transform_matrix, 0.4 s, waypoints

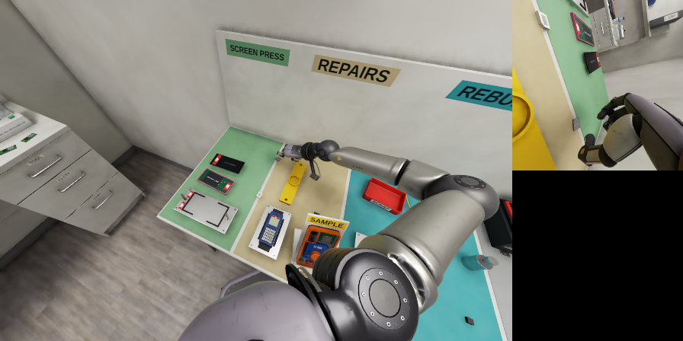R 499 -314 65, 41 -15 -90, 60 79 14, 17, tips 14 19 91, 14 60 92, 5 37 63, -8 34 55. Base. Head -21 55. Camera 116 -28 626, 54 -20 -82, -35 -94 0
matrix: -0.686 0.602 0.408 0.499 0.600 0.786 -0.151 -0.314 -0.412 0.141 -0.900 0.065; gripper: 0.017; thumb: 0.014 0.019 0.091; index: 0.014 0.060 0.092; middle: 0.005 0.037 0.063; ring: -0.008 0.034 0.055
base: 0.000 0.000 0.000
head: -0.362 0.958

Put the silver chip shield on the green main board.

matrix: -0.473 0.875 0.107 0.540 0.876 0.479 -0.045 -0.306 -0.091 0.073 -0.993 0.049; thumb: 0.013 0.019 0.091; middle: 0.005 0.037 0.062
